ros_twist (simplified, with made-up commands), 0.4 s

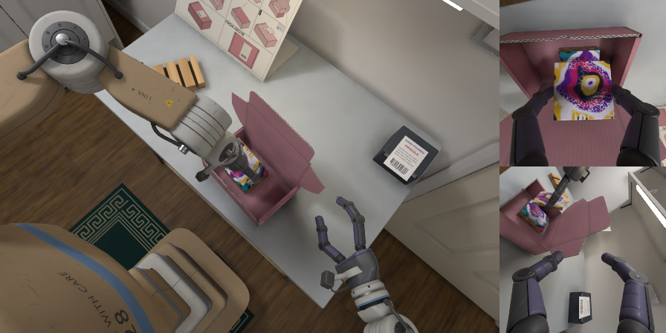R 473 -182 1063, 50 83 -24, 47 -3 88, 59, tips 0 -38 146, 0 38 147. L 459 57 960, 31 -3 -95, 11 99 1, 85, tips 0 51 146, 0 -50 147. Base. Camera 256 -121 1670, 27 20 -94, 67 -74 4

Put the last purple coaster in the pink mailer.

right_twist: {linear: {x: 0.000, y: 0.002, z: 0.000}, angular: {x: 0.00, y: 0.00, z: 0.00}}
right_gripper: {position: 0.060}
right_thumb: {thumb_x: 0.000, thumb_y: 0.000, thumb_z: 0.000}
right_index: {index_x: 0.000, index_y: 0.000, index_z: 0.000}
left_twist: {linear: {x: -0.001, y: -0.006, z: -0.007}, angular: {x: 0.00, y: 0.02, z: 0.00}}
left_gripper: {position: 0.070}
left_thumb: {thumb_x: 0.000, thumb_y: 0.000, thumb_z: 0.000}
left_index: {index_x: 0.000, index_y: 0.000, index_z: 0.000}
cmd_vel: {linear: {x: 0.000, y: 0.000}, angular: {z: 0.000}}
